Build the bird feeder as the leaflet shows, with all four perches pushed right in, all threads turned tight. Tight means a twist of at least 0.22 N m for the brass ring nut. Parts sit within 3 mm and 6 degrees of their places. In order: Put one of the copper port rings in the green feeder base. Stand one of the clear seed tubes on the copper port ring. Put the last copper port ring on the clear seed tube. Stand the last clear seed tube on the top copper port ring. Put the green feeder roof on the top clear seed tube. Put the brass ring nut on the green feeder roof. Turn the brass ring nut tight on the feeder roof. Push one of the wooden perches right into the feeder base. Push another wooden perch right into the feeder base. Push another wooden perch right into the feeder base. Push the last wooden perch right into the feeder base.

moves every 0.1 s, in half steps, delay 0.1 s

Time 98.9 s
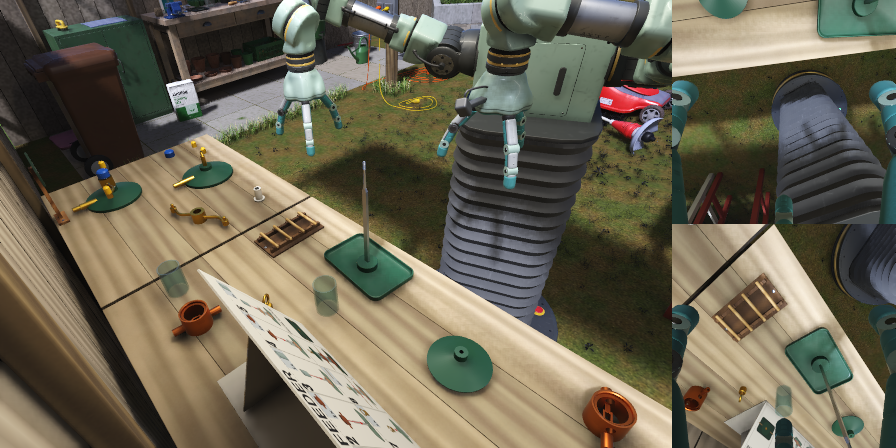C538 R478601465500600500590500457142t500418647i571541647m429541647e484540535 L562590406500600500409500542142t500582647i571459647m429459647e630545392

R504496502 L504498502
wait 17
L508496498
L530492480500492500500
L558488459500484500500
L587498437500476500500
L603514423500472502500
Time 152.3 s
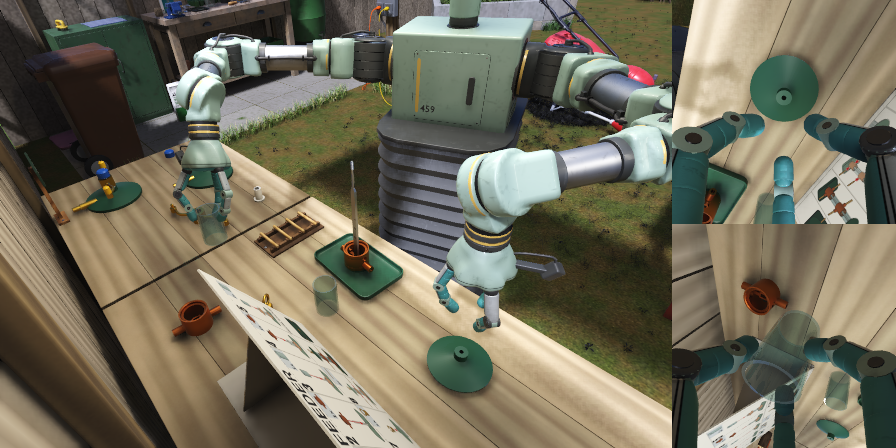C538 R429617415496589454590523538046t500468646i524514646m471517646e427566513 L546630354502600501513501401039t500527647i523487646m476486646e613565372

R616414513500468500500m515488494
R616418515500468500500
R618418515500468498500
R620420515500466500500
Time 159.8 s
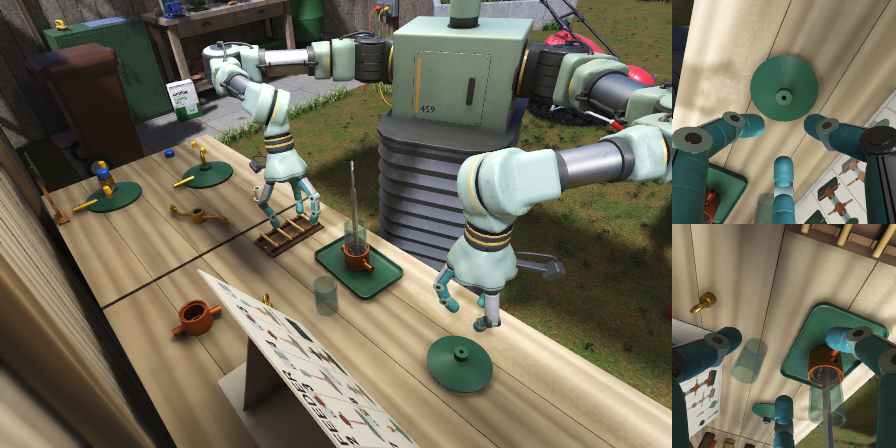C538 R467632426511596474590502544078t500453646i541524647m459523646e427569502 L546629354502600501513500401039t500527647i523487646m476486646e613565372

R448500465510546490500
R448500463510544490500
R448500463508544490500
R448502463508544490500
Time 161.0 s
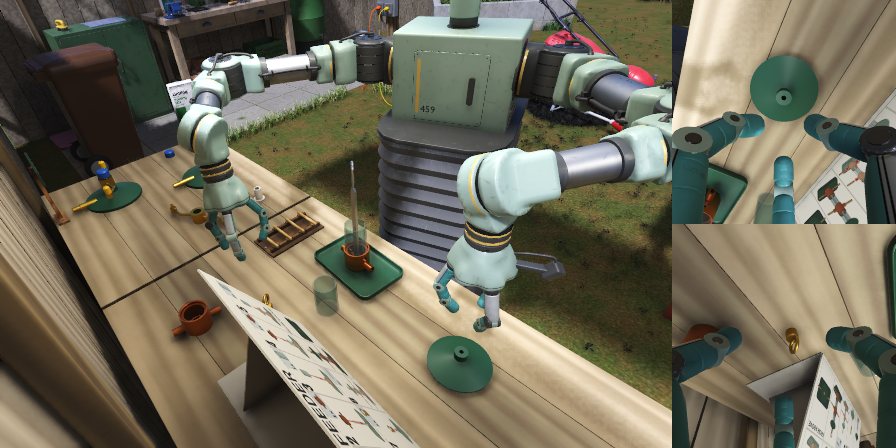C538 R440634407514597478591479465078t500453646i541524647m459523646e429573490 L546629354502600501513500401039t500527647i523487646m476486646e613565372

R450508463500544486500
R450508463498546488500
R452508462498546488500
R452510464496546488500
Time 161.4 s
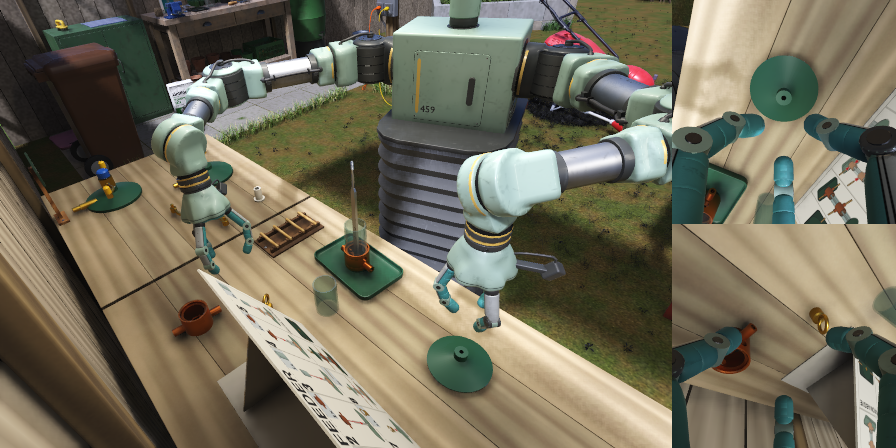C538 R432636400516595475577472443078t500453646i541524647m459523646e431576485 L546629354502600501513500401039t500527647i523487646m476486646e613565372

R452512464494546486500
R452514466494546486500
R454516466494546488500
R456520466492544488500
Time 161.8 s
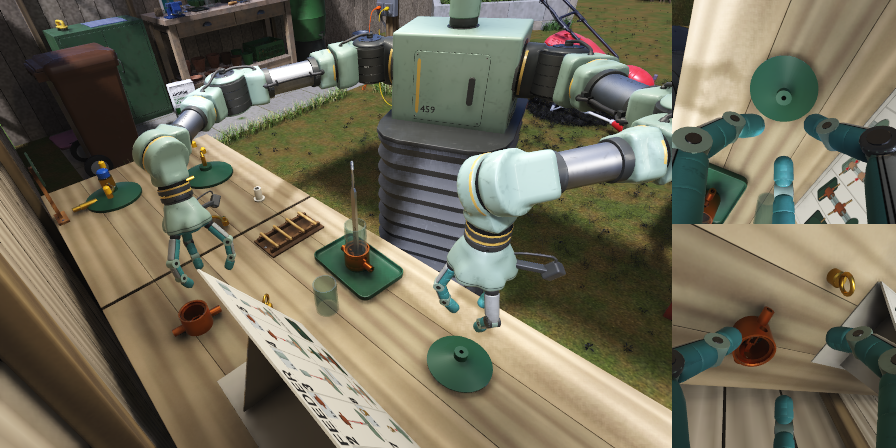C538 R423638393516593468556465425078t500453646i541524647m459523646e432579480 L546629354502600501513500401039t500527647i523487646m476486646e613565372

R462528470492544488500
R468534476492542490500
R482526486494530494500
hold
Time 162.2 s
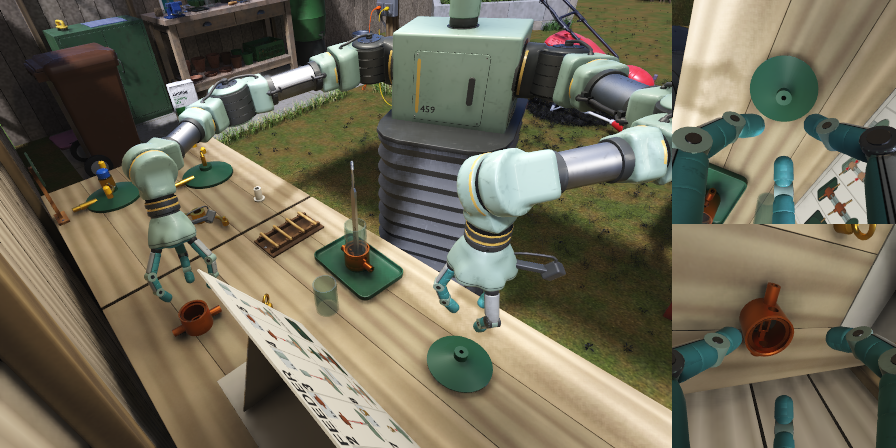C538 R416643387514591461533458415078t500453646i541524647m459523646e434583476 L546630354502600501513500401039t500527647i523487646m476486646e613565372

R500500500
R502498502498502500500
hold
hold
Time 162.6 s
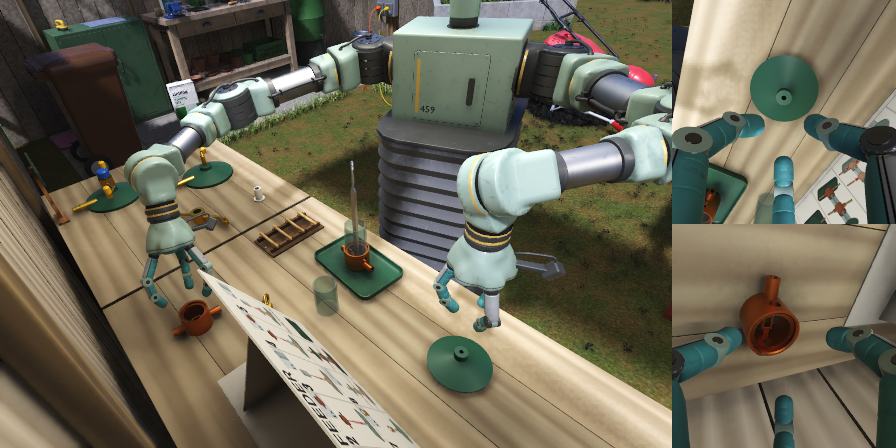C538 R414645386512590458526457414078t500453646i541524647m459523646e435585476 L546629354502600501513500401039t500527647i523487646m476486646e613565372

hold
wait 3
R506494502
hold
hold
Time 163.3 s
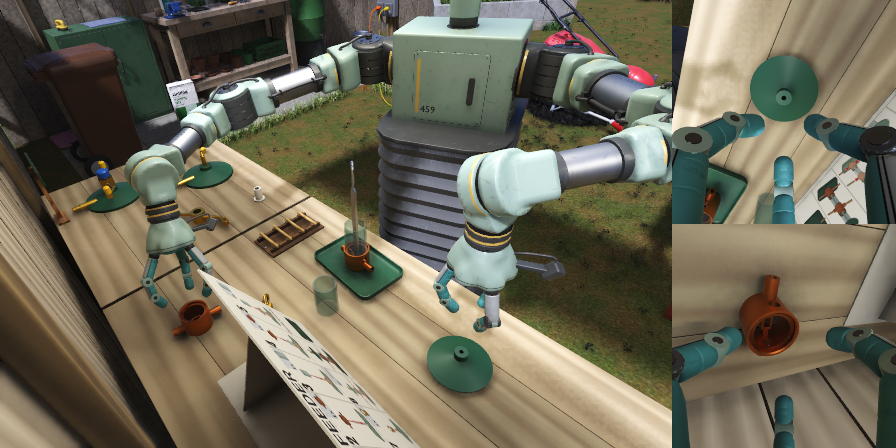C538 R414645386512590458526456414078t500453646i541524647m459523646e435585476 L546629354502600501513501401039t500527647i523487646m476486646e613565372

hold
R502520502
R502544500
R504564500
R502564500
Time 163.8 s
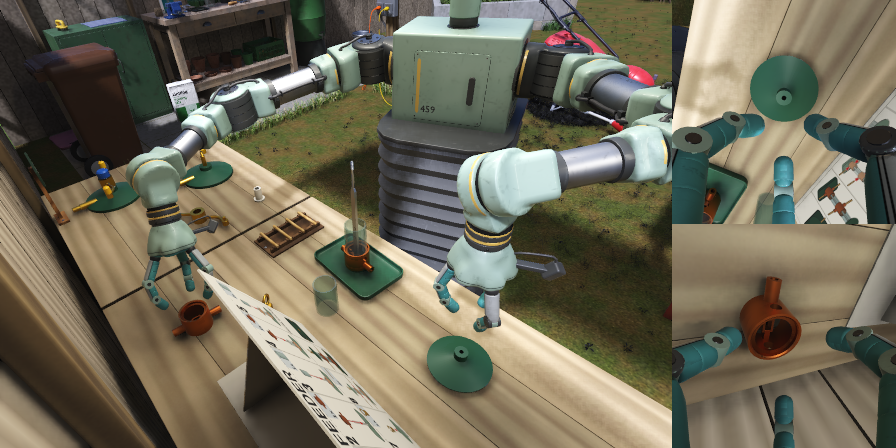C538 R414648386513590458526456414078t500453646i541524647m459523646e435587476 L546629354502600501513500401039t500527647i523487646m476486646e613565372

R504556502
R504542502
R504524502
hold
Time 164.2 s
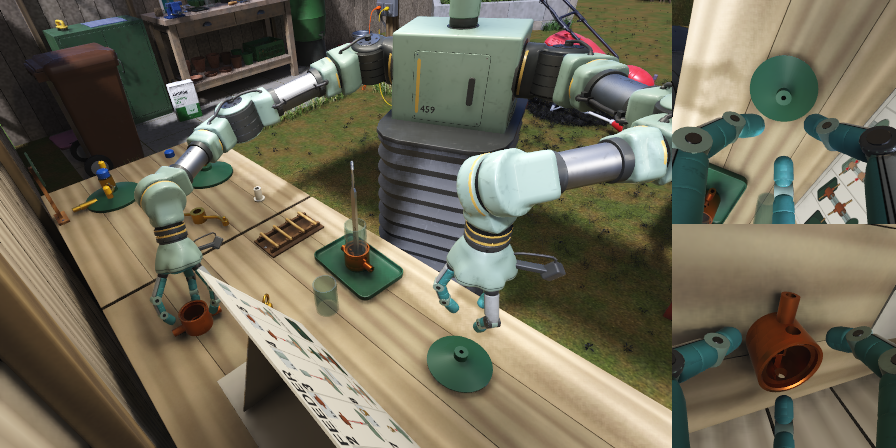C538 R414658386513590458526456414078t500453646i541524647m459523646e437592474 L546630354502600501513501401039t500527647i523487646m476486646e613565372

hold
Rt500504500i496498500m504498500
Rt500505500i496497500
Rt500505500i496497500m504498500
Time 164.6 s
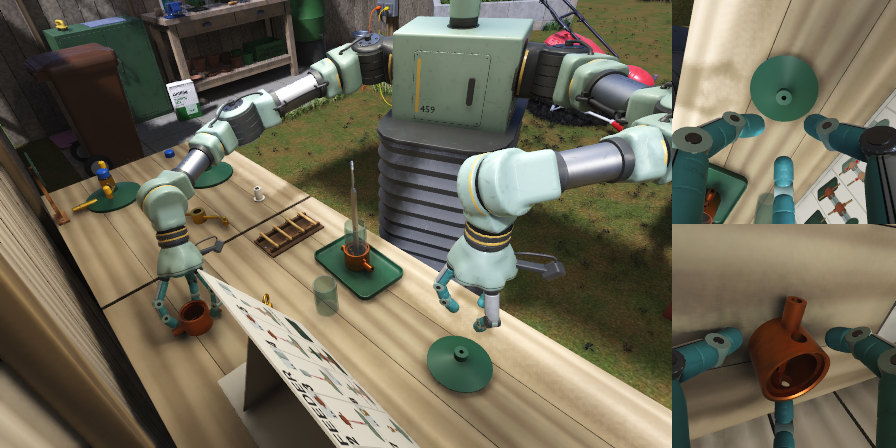C538 R414660386512590458526456414074t500455647i539523647m461523646e437593474 L546629354502600501513500401039t500527647i523487646m476486646e613565372

Rt500505500i495497500m504497500
Rt500505500i495498500m504497500
Rt500505500i495497500m504498500
Rt500505500i499500500m504498500
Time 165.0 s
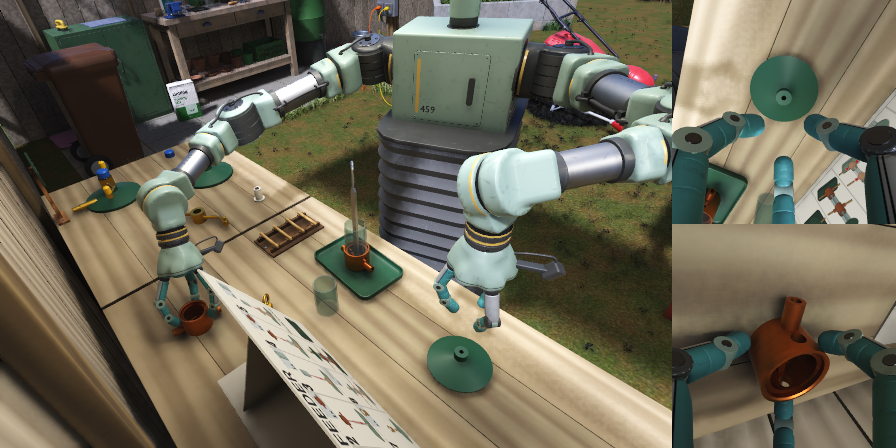C538 R414660386512590458526456414063t500461647i534520647m465520646e437593474 L546629354502600501513501401039t500527647i523487646m476486646e613565372

Rt500505500m500501500
Rt500505500i500500499m500501500
Rt500505500
Rt500503499i494497499m506496499
Rt500508497i485492496m514491496
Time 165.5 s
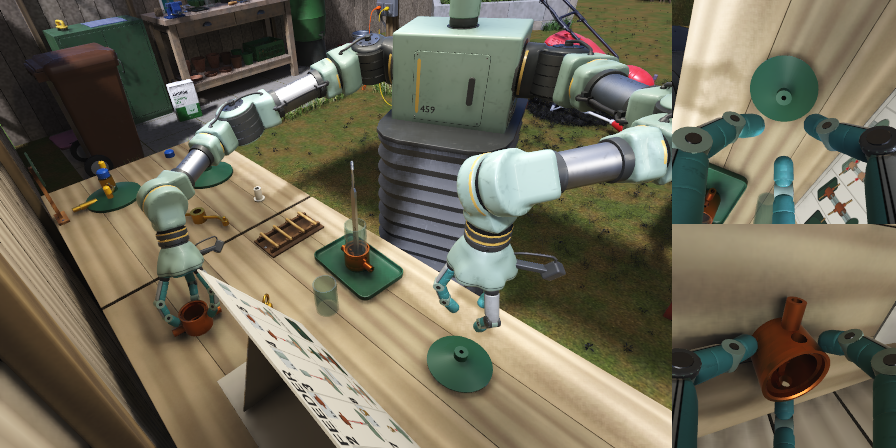C538 R414660386512590458526456414060t500467647i535520647m465520647e437593474 L546629354502600501513501401039t500527647i523487646m476486646e613565372

Rt500513495i478488493m521488493
Rt500514495i478488493m521489493
Ri479489493
Rt500512496m521491493
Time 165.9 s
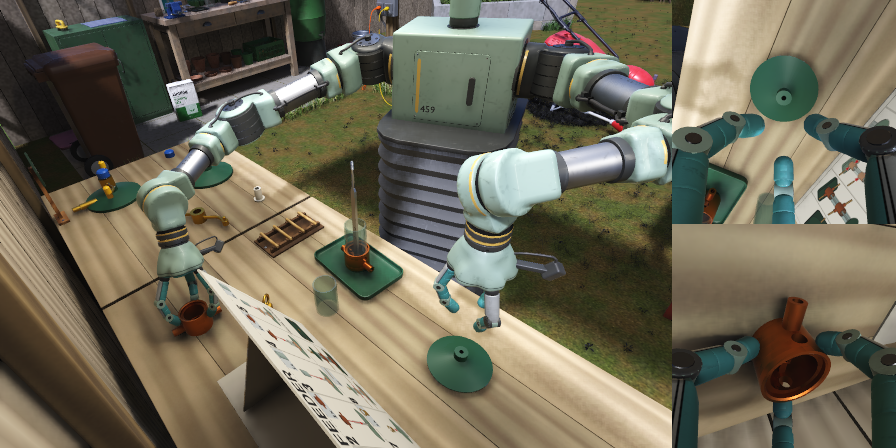C538 R414660386512590458526456414055t500469646i533518646m467517646e437593474 L546629354502600501513501401039t500527647i523487646m476486646e613565372

Ri479490493
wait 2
R508460504500494500500
R516422508500486500500
R534392512500474500500i478491493m521493493e486436514
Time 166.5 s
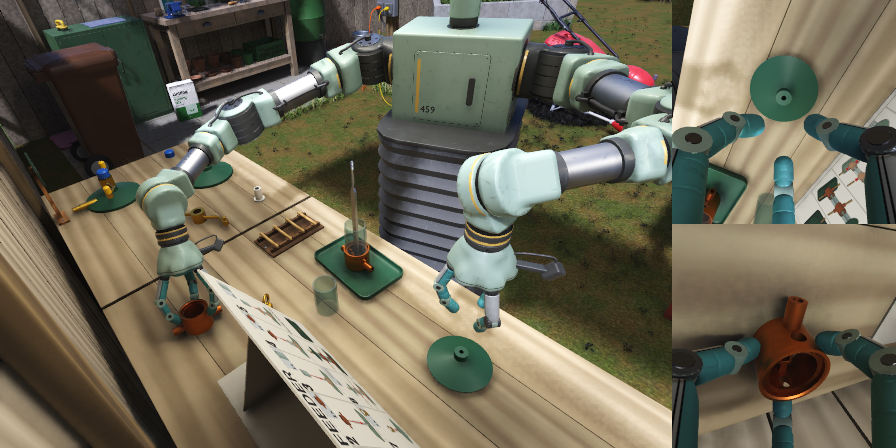C538 R415658386513590458527456414054t500470645i533518646m467517646e437593474 L546630354502600501513501401039t500527647i523487646m476486646e613565372

R554386523500462500500
R574388527500454500500
R582392529502450500500
R586396531502450500500
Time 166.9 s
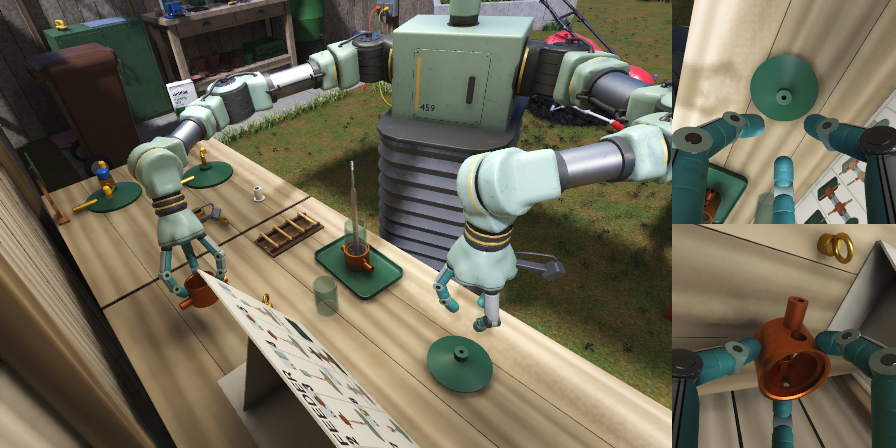C538 R424639389522590462545456422053t500470645i533518646m467517646e433582478 L546629354502600501513501401039t500527647i523487646m476486646e613564371

R588398531502450500500i478492493m522494493
R588400531500450500500
R590402531500450500500
R594404531500450500500
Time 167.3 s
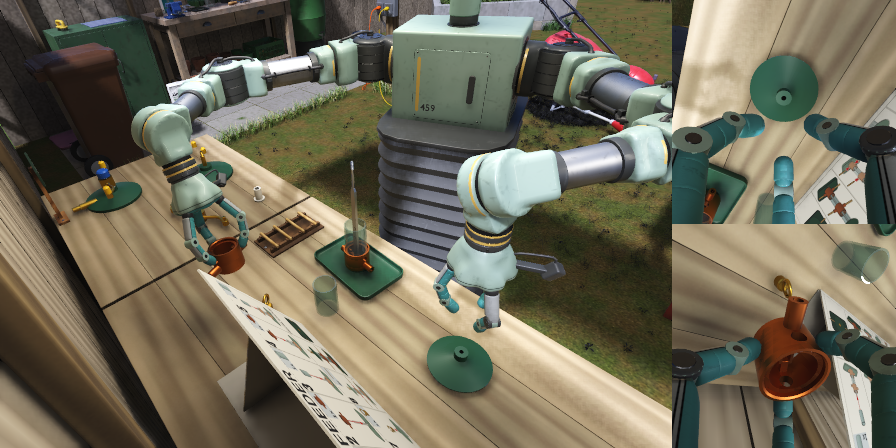C538 R438623394531590470566457438053t500471645i533518646m468518646e432573482 L546630354502600501513501401039t500527647i523487646m476486646e613565371

R596406533500452500500
R596406533502452500500
R596408533502450500500
R598410533502450500500i477493493m523494493
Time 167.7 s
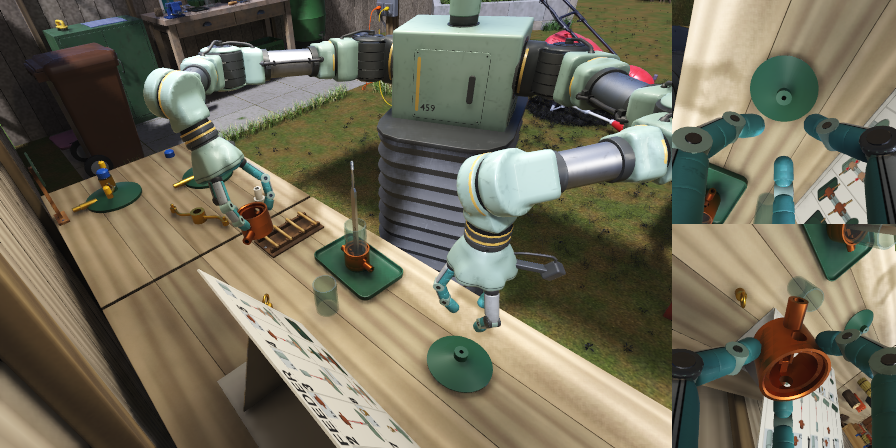C538 R454607400538591480581458459053t500471645i533518646m468518646e432564482 L546629354502600501513501401039t500527647i523487646m476486646e613565372

R600412535500450500500
R602416535500450500500
R604418535500450500500t500509497m522495493
R608422537500452500500
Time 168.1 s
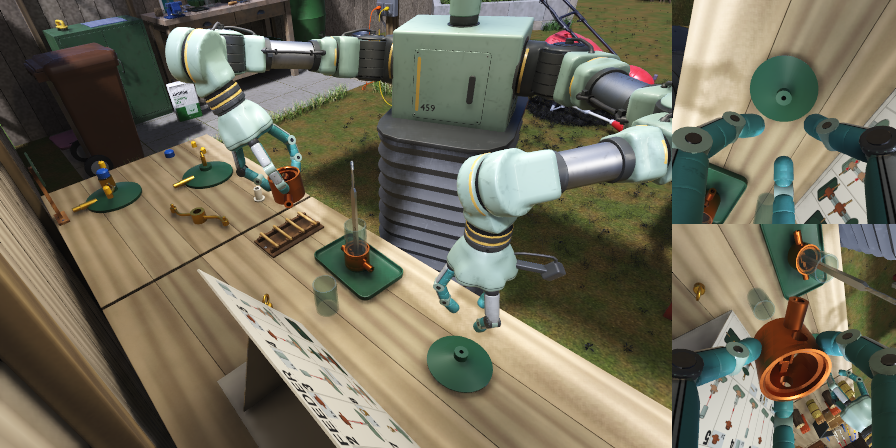C538 R470593405541591492589458484053t500471645i533519646m468518646e435556479 L546630354502600501513501401039t500527647i523487646m476486646e613565371

R610426537500452500500
R614434539500452500500
R614446541500452500500
R604472539500456500500
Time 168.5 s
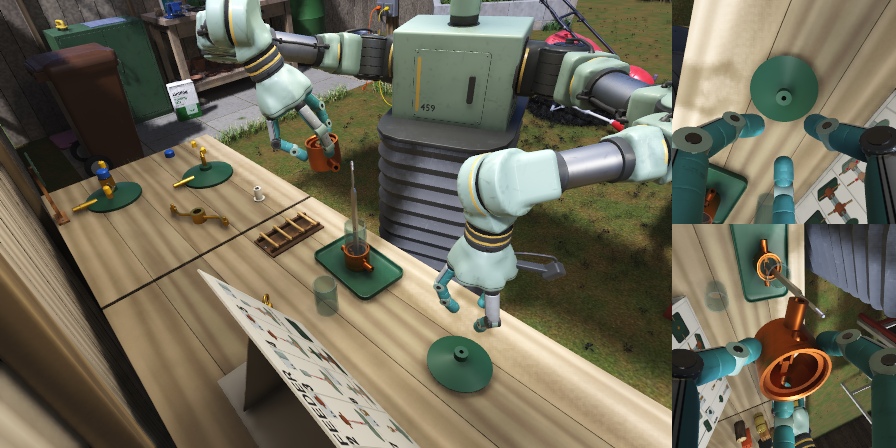C538 R489581412541591504590458510054t500471645i534519646m468518646e439548474 L546630354502600501513501401039t500527647i523487646m476486646e613565372

R586498533502462500500
R556508523502476498500
R528506512500488498500
hold
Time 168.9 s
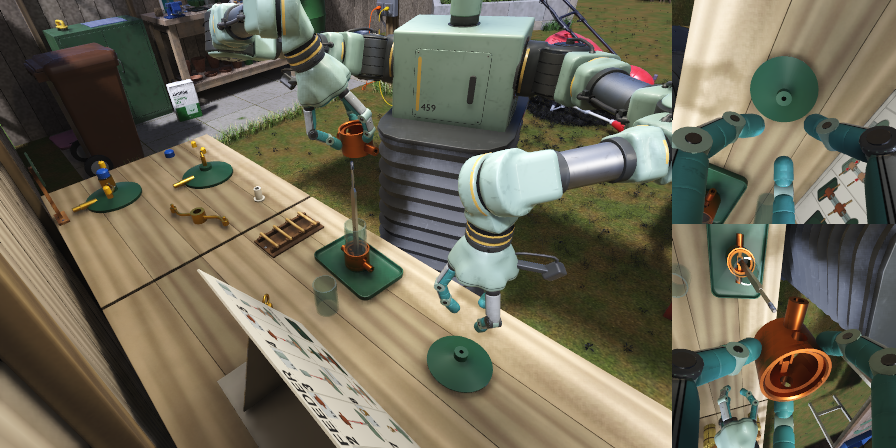C538 R502580417540591513587458528054t500471645i534519646m468518646e443545468 L546630353502600501513501401039t500527647i523487646m476486646e613565372

Rt500508498i476494493
hold
Rm523495493
hold
Rt500507497
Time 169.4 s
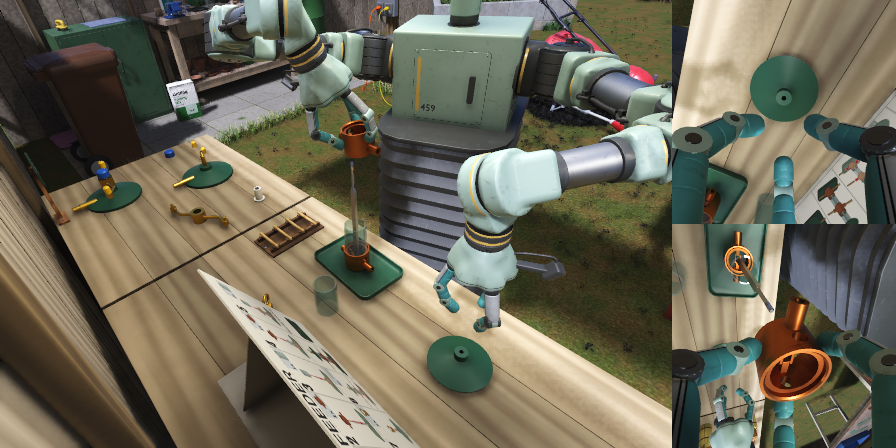C538 R502581417540591513586458528054t500471646i533519646m468518646e443546468 L546630354502600501513501401039t500527647i523487646m476486646e613565372

R500500502m523495493
hold
Rt500507498m523496493
hold
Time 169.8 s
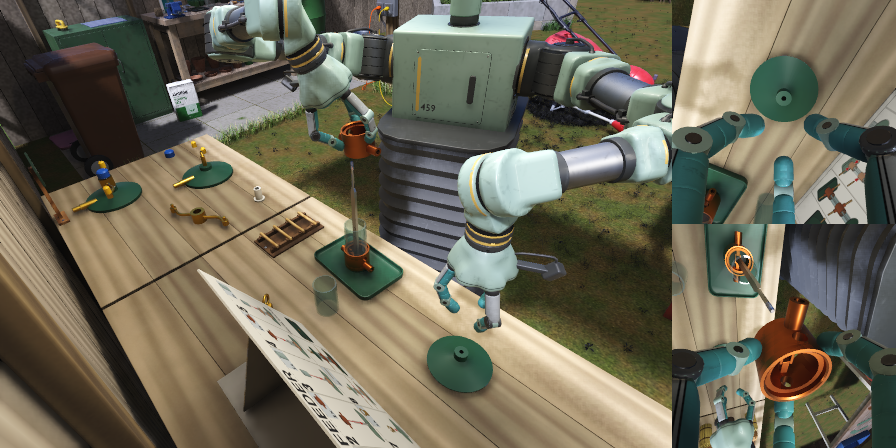C538 R502581417540591513586458528054t500471645i533519647m468519646e443546468 L546630354502600501513501401039t500527647i523487646m476486646e613565371

hold
R490506514500498502500t500506498
R482518524498498506500
R480532526498498506500i476494492
R486538520498498506500
